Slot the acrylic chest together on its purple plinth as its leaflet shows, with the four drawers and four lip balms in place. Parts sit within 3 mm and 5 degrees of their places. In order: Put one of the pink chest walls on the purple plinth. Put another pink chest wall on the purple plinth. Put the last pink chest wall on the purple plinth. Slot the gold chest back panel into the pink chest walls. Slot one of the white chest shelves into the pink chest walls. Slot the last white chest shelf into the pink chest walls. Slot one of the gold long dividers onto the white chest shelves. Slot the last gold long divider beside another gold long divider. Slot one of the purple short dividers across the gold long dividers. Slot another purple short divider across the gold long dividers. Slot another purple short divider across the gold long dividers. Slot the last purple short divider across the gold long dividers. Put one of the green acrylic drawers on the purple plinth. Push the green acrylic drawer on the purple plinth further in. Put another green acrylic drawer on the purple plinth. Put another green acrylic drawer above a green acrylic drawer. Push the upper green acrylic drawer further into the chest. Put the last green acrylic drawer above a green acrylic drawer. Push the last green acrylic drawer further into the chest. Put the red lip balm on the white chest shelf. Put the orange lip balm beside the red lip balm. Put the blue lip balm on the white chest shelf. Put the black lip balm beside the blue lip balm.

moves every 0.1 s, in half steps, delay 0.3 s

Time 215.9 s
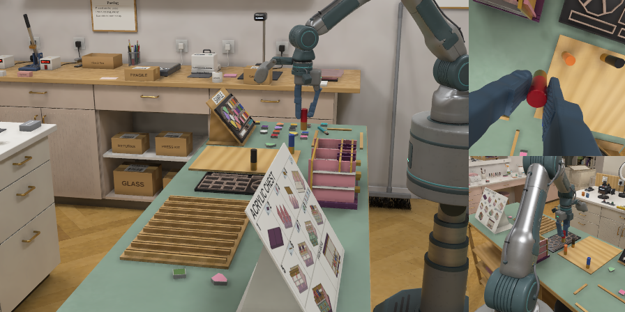C517 R556620728499600501402499520020e634509758

R541484395
R538482396
R540484397
R540484397
R541484395
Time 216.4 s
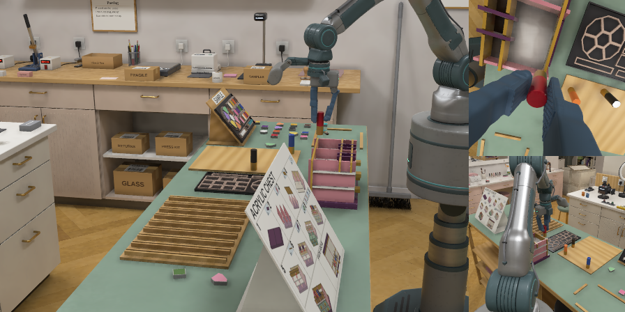C517 R565616701499600501402499520020e638510746

R540482397
R537490404
R532506420
R523522442
R514532471
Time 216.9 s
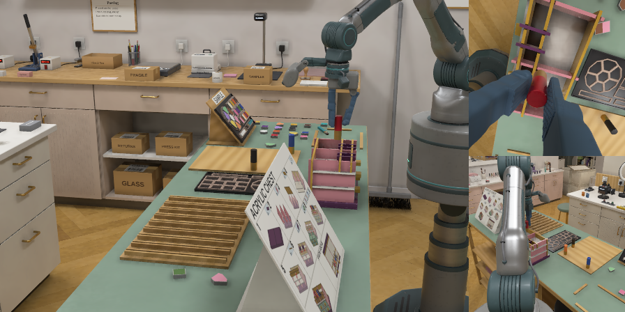C517 R573613677499600501402499520020e641514734

R506526492
R504512500
hold
hold
hold
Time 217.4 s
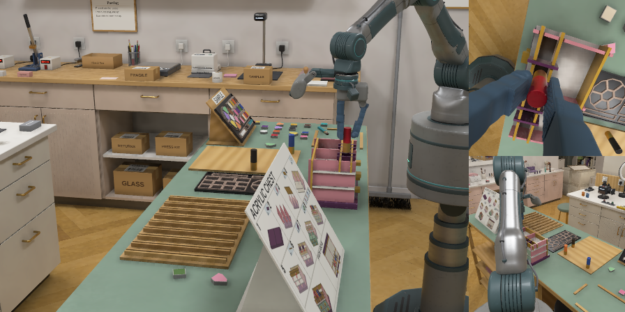C517 R576620668500600500402499520020e640518729

hold
R502502501
R502506501497500501500
R504508502
R503508504
R504508502
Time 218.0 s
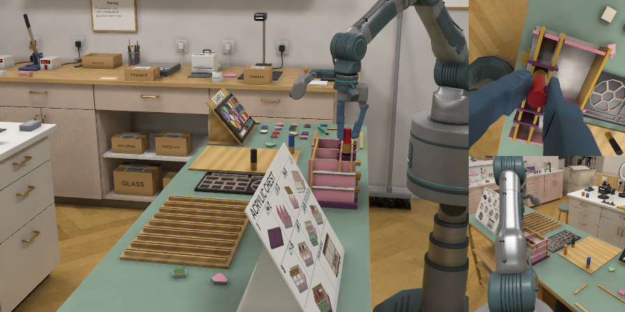C517 R576621668499600500402499519020e640518729

R502510501
R504508502
R504508502
R504508502
R502510501
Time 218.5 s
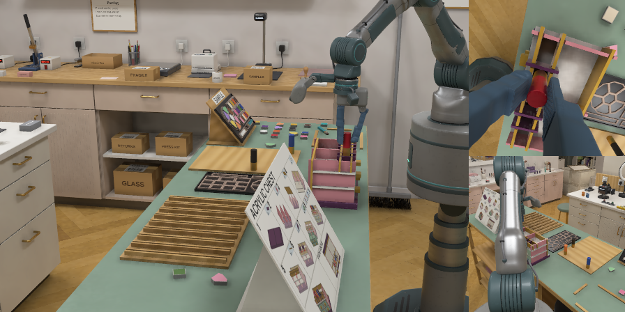C517 R576624668499600499402499519020e640519728

R502510501
R502508501
R504506502
R504506502
R504508502
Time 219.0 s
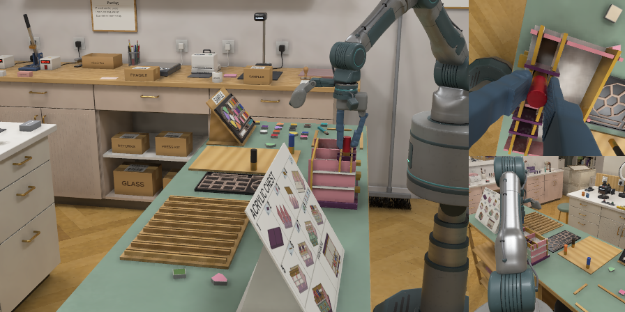C517 R576627668499600499402499519020e639520728

R504508502
R502504501
hold
hold
R504498502500500500511
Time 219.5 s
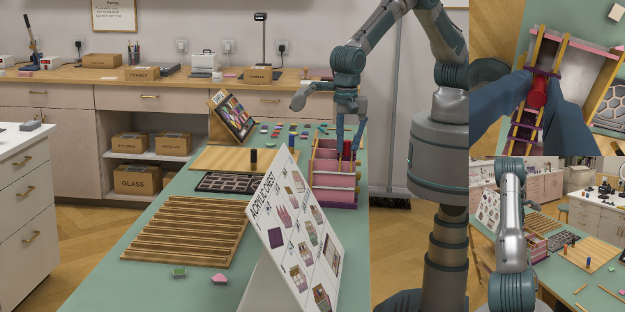C517 R576629668499600499402499519020e638521727

hold
hold
hold
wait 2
R501486503
R496468503
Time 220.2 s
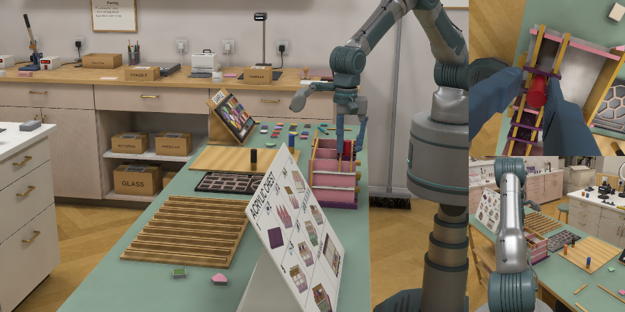C517 R576629668499600499402500519031e638521727

R496442505
R496418509
R485428531500500500504
R465466563
R450508587
R445526593
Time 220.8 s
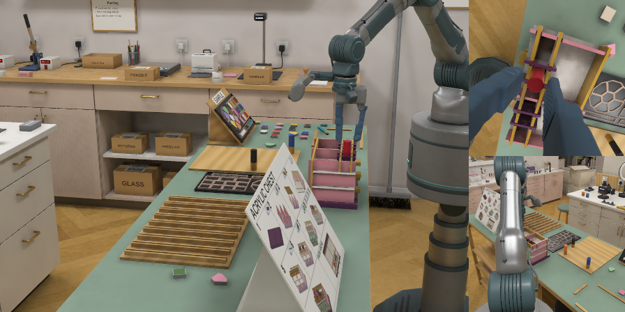C517 R575617669499600499402499519031e641516731

R447530592
R449532593
R446532594502500501500
R446532594
R447532592
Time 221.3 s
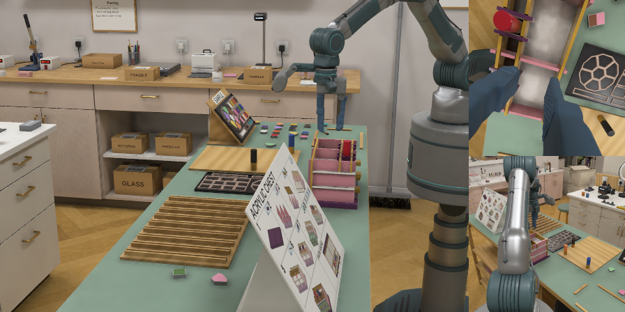C517 R562620691500600499402500519035e634516741

R447532592
R447530592
R447530592
R452534581
R464542567502500501500
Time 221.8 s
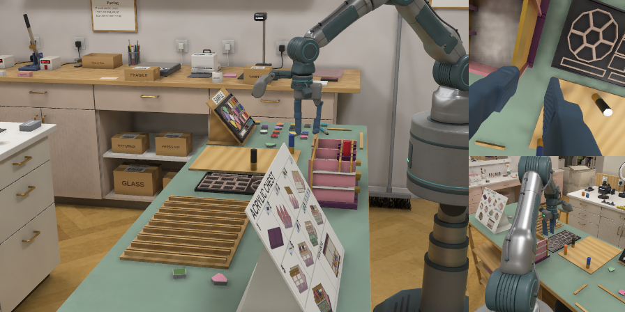C517 R548629715500600499402500519035e624520750

R477546544
R489544523
R498530510
hold
R502498501
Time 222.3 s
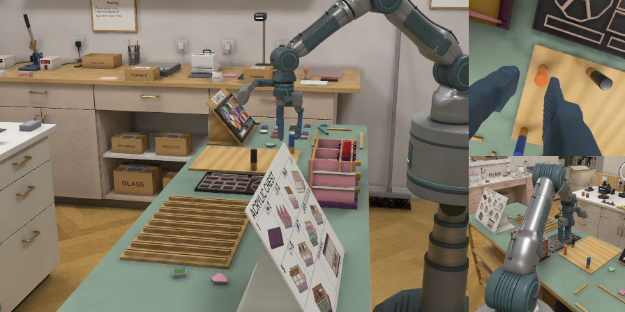C517 R538640731500600500402500519035e616527755

hold
hold
R503514499
R503530499
R504542500
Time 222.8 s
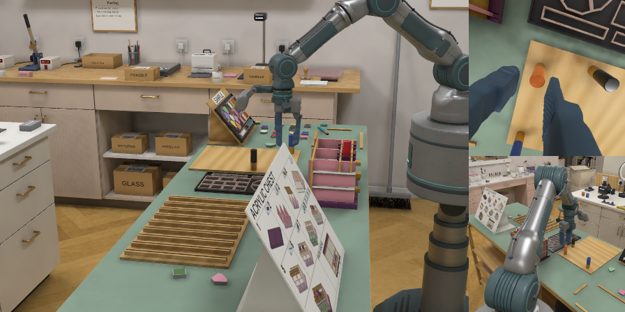C517 R537643732500600500402500519035e615528755

R505538503
R506530501
R506522501
hold
hold
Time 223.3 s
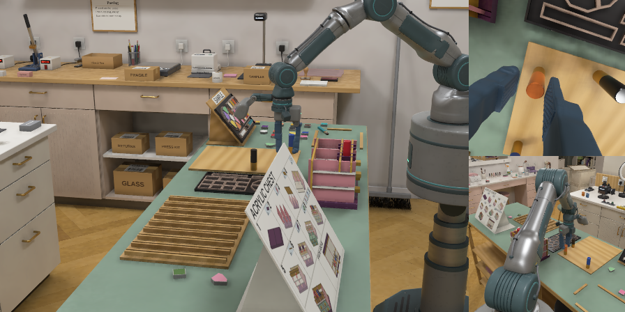C517 R538651732500600500402500519035e612532754

R504496502
R504496502500500500482
hold
hold
hold
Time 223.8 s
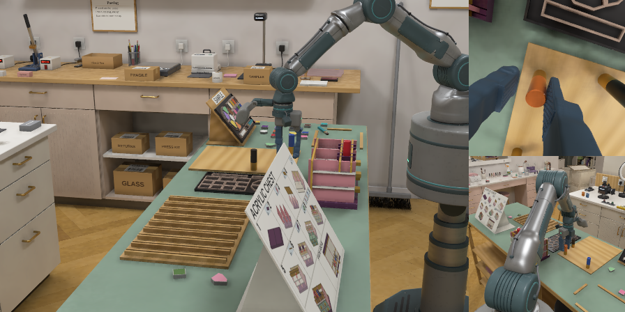C517 R538654732500600500402500519035e612533754

R504482502
R504452500499500502495
R508420493
R514398485500500500500
R525392470
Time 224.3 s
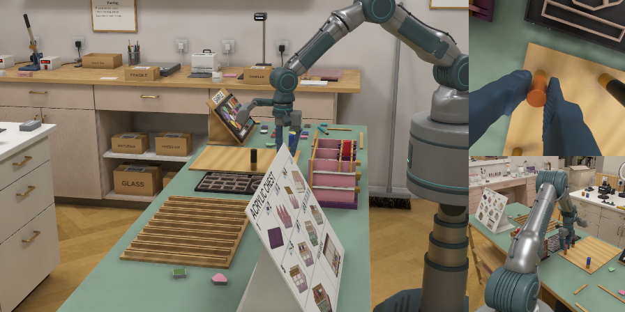C517 R538650732500600500402500519020e614531754

R538398454
R551414436
R559432422
R565452414
R570466409
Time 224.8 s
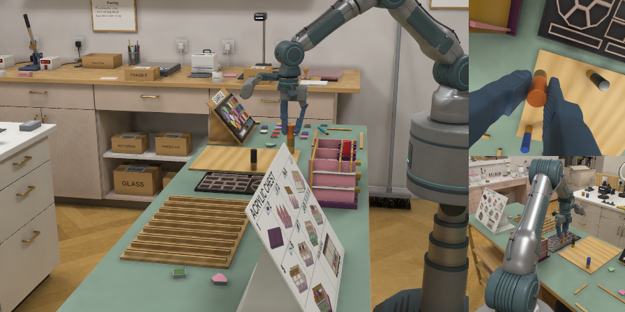C517 R544628724499600500402499519020e625518752

R571472407
R571474407
R571476407
R571478407
R566484412
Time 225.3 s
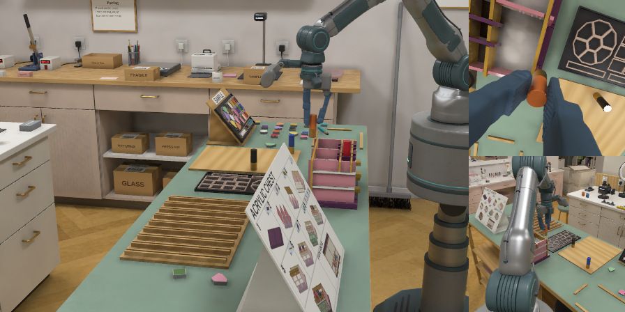C517 R562617699499600501402499519020e636513744

R558496424
R544514445
R525530470
R511528490
R503514499
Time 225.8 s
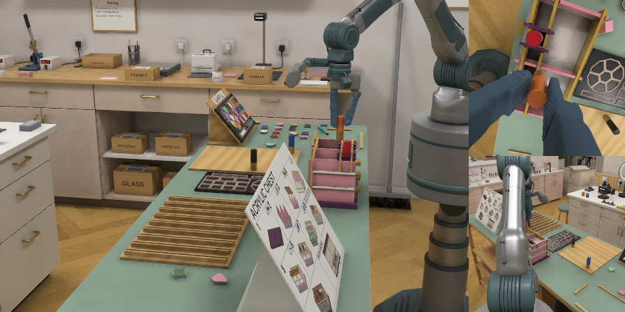C517 R576615678499600501402499519020e643513735

hold
hold
R504496502
R504500502
R504504500499500502500
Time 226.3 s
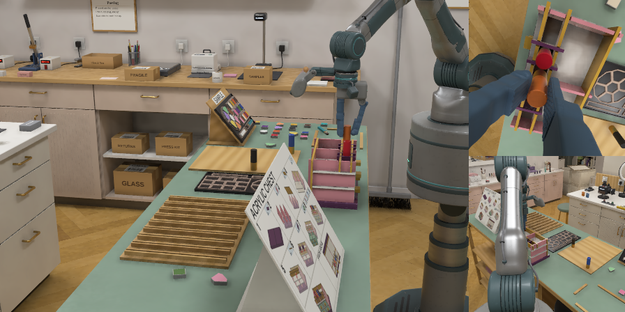C517 R577619676500600500402500519020e642514733

R504508500
R504508502
R504508502
R504508502
R504508502
R504508502
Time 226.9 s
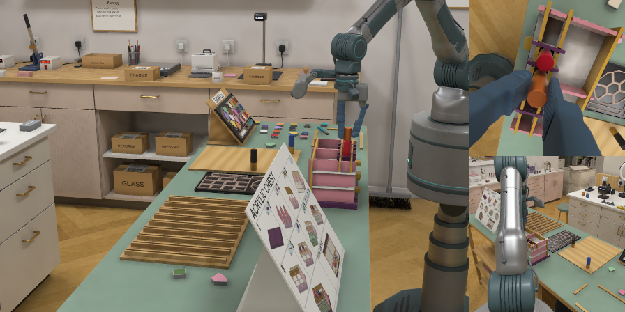C517 R577622676499600500402499519020e642515733

R502508501
R502508501
R502508501
R504508502
R504508502
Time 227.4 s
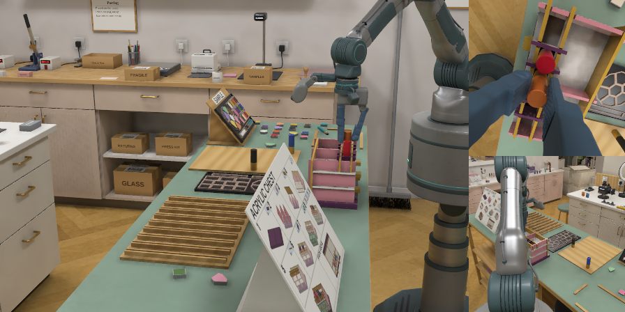C517 R578625676499600500402499519020e641516732

R504508502
R502508501
R502508501
R504506502
hold
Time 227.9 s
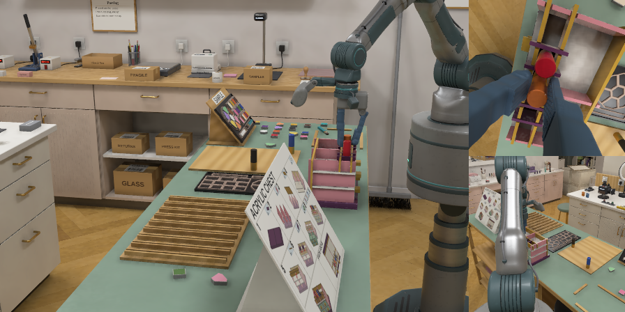C517 R578628676499600500402499519020e640516731

hold
hold
R502498501502500501511
hold
hold
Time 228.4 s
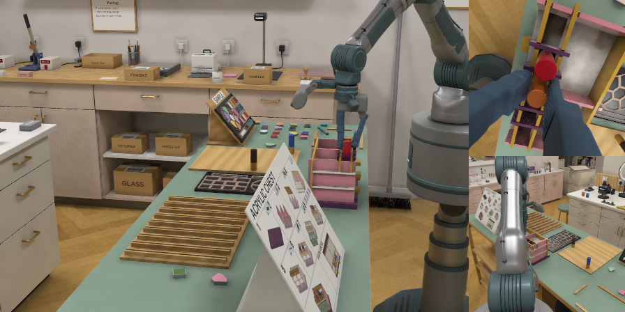C517 R578629676499600500402499519020e640517731

hold
R503494504
R501476503
R497452505500500500504
R495424511
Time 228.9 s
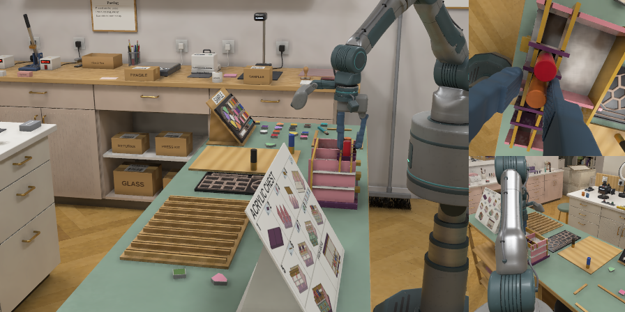C517 R578628676499600501402499519031e640517731

R493416523
R484444557
R474486592
R467514611
R466522612
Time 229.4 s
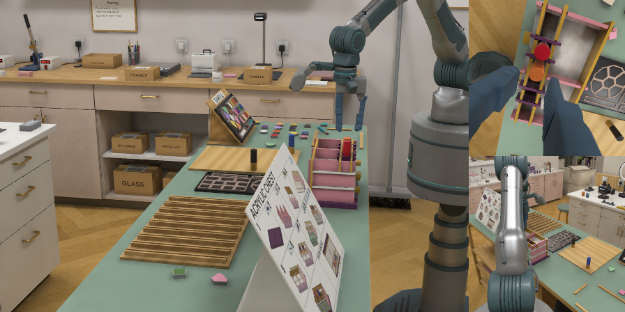C517 R575614684499600501402499519035e643511737

R468522609
R470524610
R469524612
R467524611
R467522611
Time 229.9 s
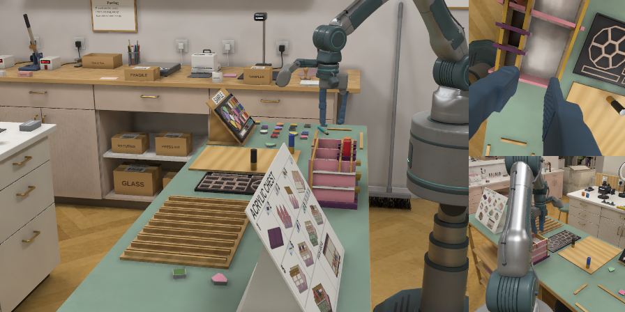C517 R567619709499600500402499519035e640508749

R467522611
R469522612
R470524610
R468524609
R467524611
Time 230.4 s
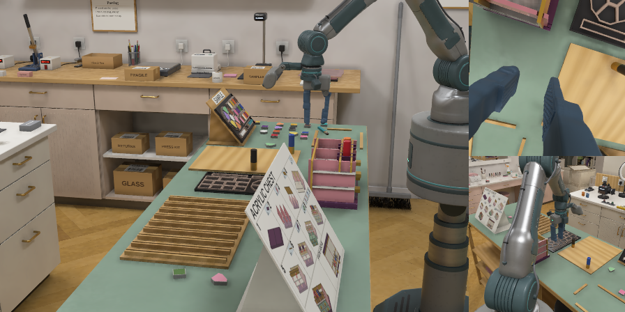C517 R558626738499600500402499519035e634508761

R467522611
R469524607
R474532592
R479540572
R488544543
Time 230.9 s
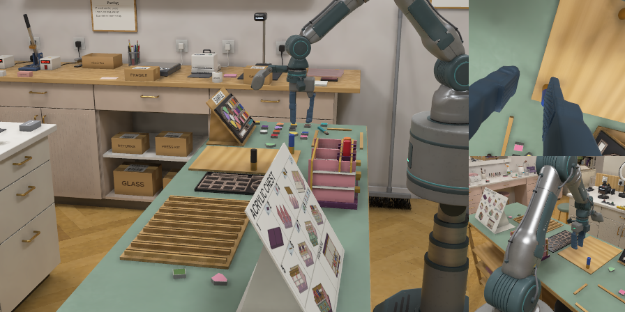C517 R550633766499600500402499519035e627512772

R497538521
R501522507
hold
hold
hold
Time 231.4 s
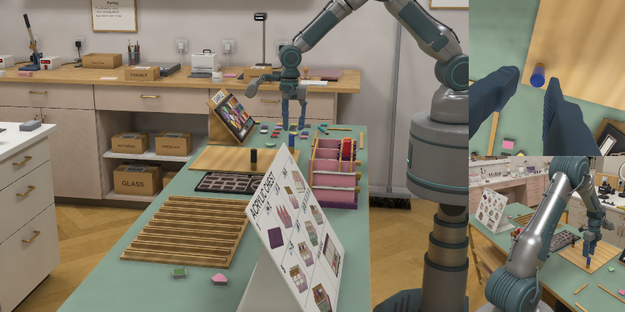C517 R546643776499600501402499519035e621518777

R503514499
R503530499498500499500
R504542500
R505538503
R508532502
R506520501
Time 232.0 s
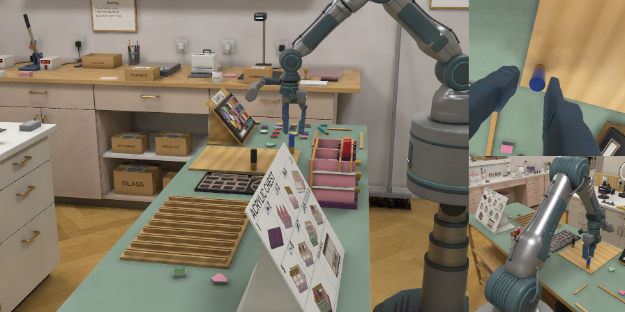C517 R546647776500600500402500519035e618520777

R504510500
hold
hold
R502496501500500500482
hold
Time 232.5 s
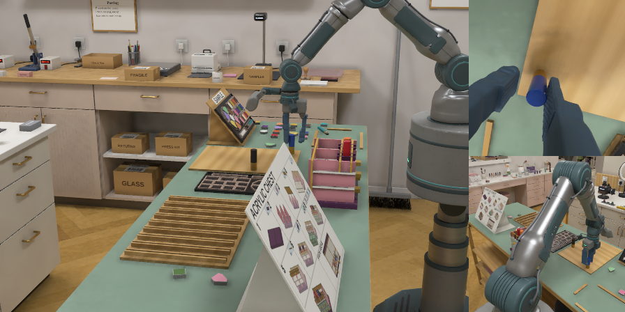C517 R547654776500600500402500519035e616523777

hold
hold
R502492501
R504470497
R507444490500500500495
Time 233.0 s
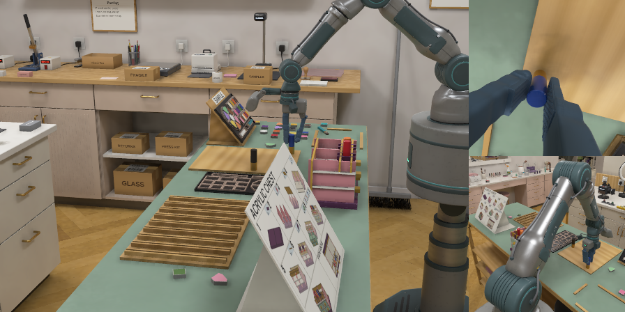C517 R547654776500600500402500519020e616523777

R519430460
R529432430
R536442406
R539450399
R540454397
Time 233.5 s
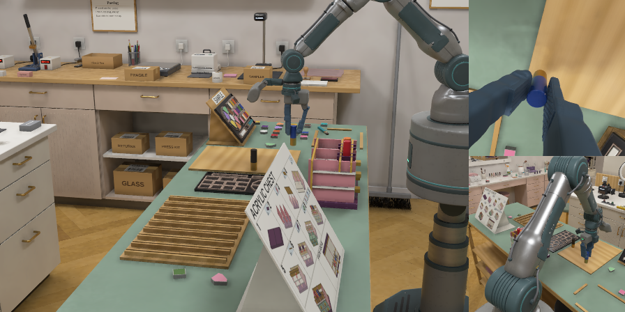C517 R551640766500600500402499519020e623516773

R540454397
R540452397
R540454397
R540454397
R540454397
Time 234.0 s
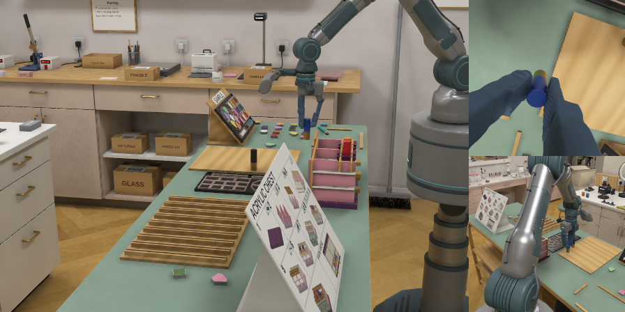C517 R560629739500600501402499519020e633509762

R540452397
R540454397
R540454397
R540454397
R540456397
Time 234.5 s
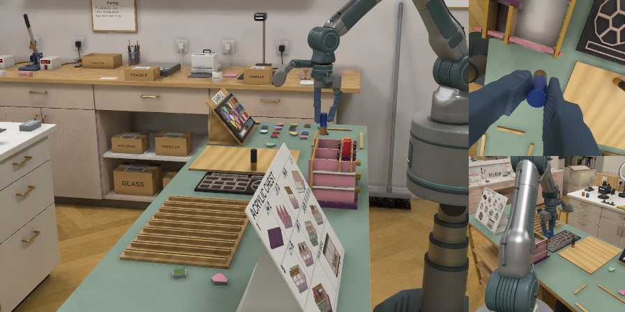C517 R568619715500600501402499519020e642506752

R539466399
R535496413
R527528433
R515548463
R507544486
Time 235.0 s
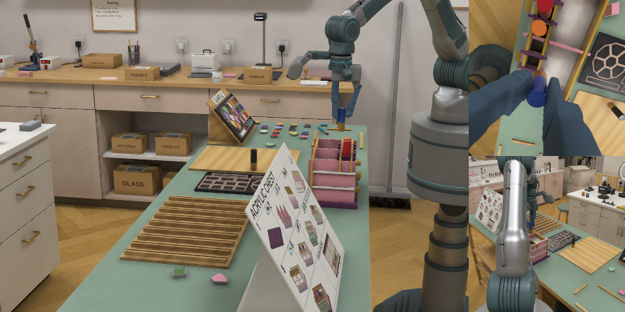C517 R578612687500600501402499519020e646507742

R503526499
R504506502
hold
hold
hold
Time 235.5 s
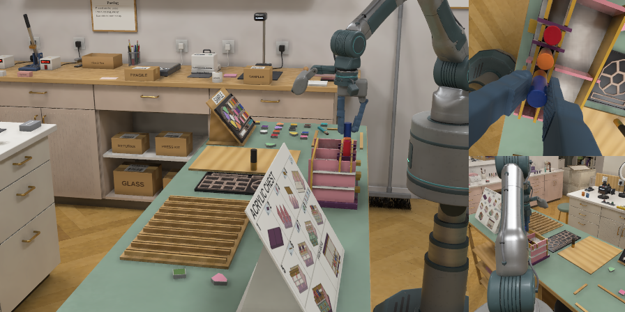C517 R579619684500600500402500519020e644510738

R502502501
R502506501499500502500
R504510502
R504508502
R504508502
R502508501
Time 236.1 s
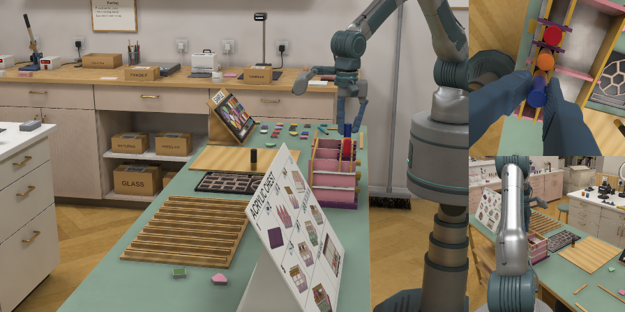C517 R579621684499600500402499519020e644511737

R502508501
R502508501
R504508502
R504508502
R504508502
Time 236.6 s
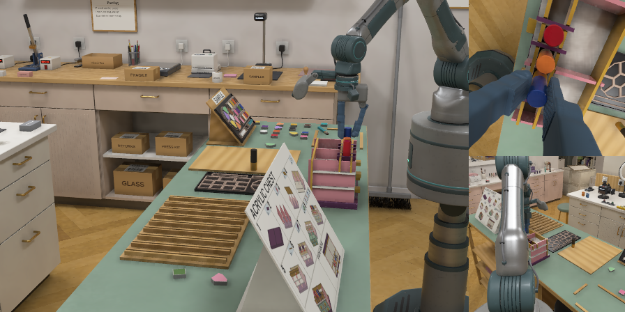C517 R579624684499600500402499519020e643512737

R502508501
R502508501
R504508502
R504508502
R504508502
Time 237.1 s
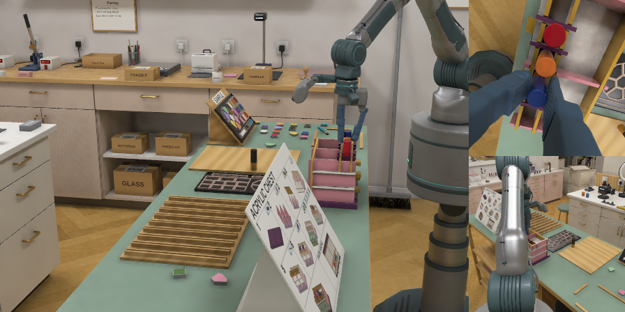C517 R579627684499600500402499519020e642513736

hold
hold
R502498501
hold
R502498501500500500511
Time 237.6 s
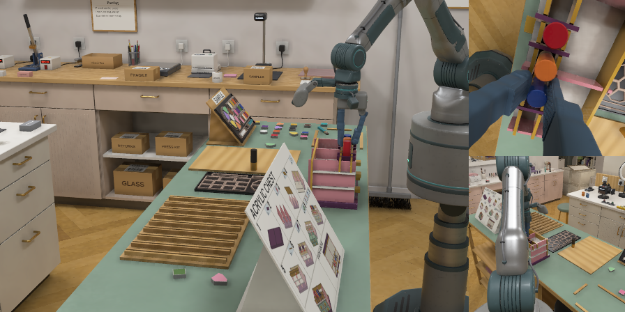C517 R579629684499600500402499519020e642513736

hold
R504498502
hold
R504494502
R499478502
R496456503
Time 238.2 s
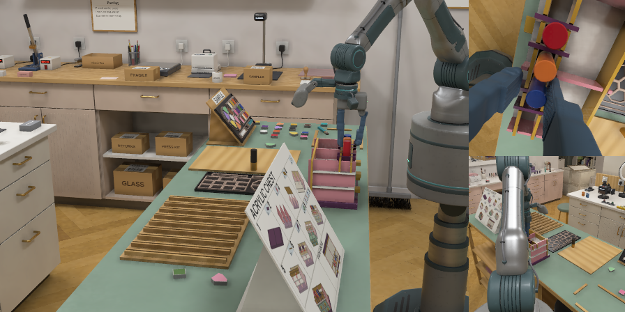C517 R579629684499600500402499519031e641513735

R496430505
R489420508500500500504
R463444527
R435482549
R418512561
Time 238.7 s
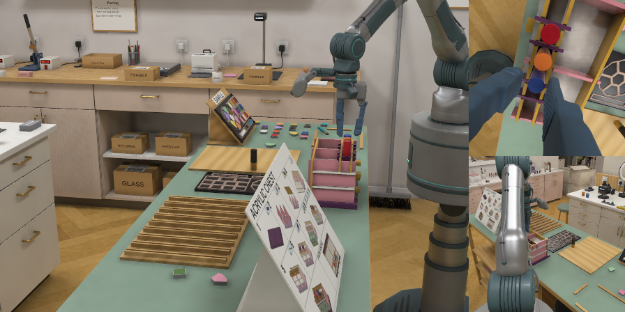C517 R578617684499600500402499519031e644510739

R415524562
R416528560
R417528562
R417526562
R417526562
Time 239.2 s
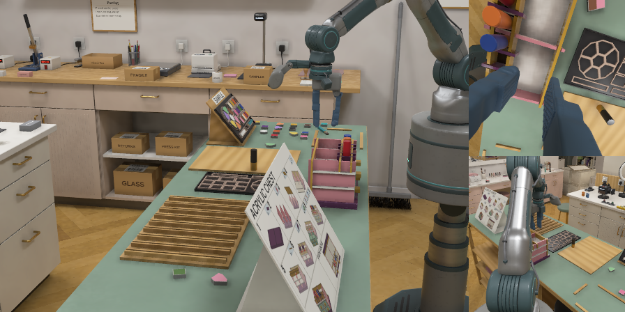C517 R558619698500600500402500519035e633516743

R416528560
R416530560
R416528560
R417528562
R418528561
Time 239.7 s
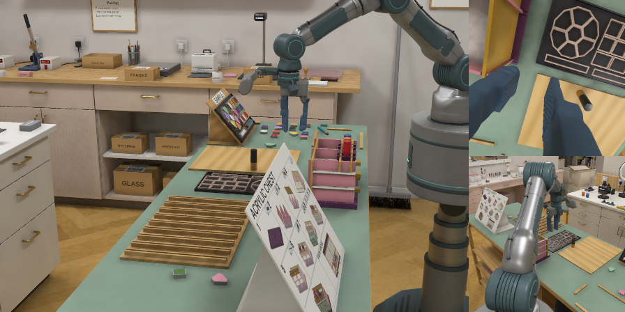C517 R534627715500600500402500519035e618528748

R421530558
R435536549502502501500
R452542537
R475542519
R491534509
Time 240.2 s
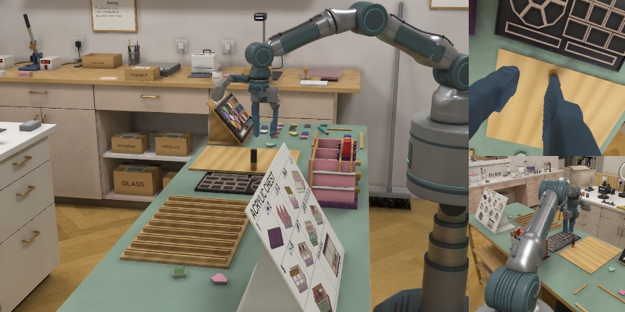C517 R514636729501600500402501520035e604547753

R501518503
hold
hold
hold
R504514502
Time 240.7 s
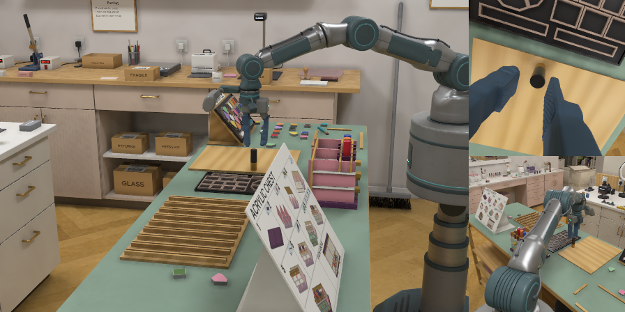C517 R511643731500600501402500520035e601554754

R504530502
R504542502
R504538502499498502500
R506532501
R509522500
R506510501
